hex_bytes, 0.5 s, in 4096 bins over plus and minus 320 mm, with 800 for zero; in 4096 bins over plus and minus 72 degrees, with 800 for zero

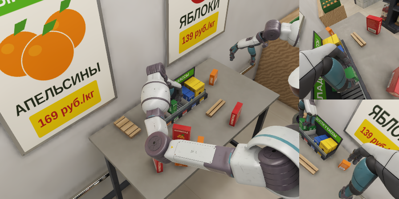R 492 1066 1377, 0 100 0, -85 0 53, 97, tips 21 -1 153, 34 117 155, 9 117 155. L 74 1197 1175, -5 96 -26, -75 -21 -63, 34, tips 21 -30 153, 33 -84 154, 10 -85 154. Base. Camera 1338, -4 70 71, 100 5 0

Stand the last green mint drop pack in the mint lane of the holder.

8008008008008008002ED8008008008008008008008008007B77CD82579F7F47DCD60800800800800800800800800800800800800
